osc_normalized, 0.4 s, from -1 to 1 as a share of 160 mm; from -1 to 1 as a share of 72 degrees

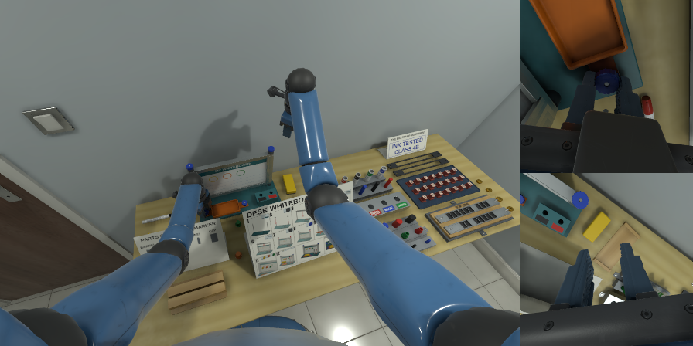R 718 -107 395, 29 0 -96, 84 -48 26, 33. L 583 247 39, 0 0 -100, -97 24 0, 26. Base. Head 0 52. Camera 106 0 918, 62 0 -78, 0 -100 0

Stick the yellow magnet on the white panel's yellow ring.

[0.000, 0.000, 0.000, 0.000, 0.000, 0.000, 0.31, 0.017, -0.009, -0.001, -0.002, 0.000, -0.307, 0.12, 0.000, 0.000, 0.000, 0.000, 0.000]
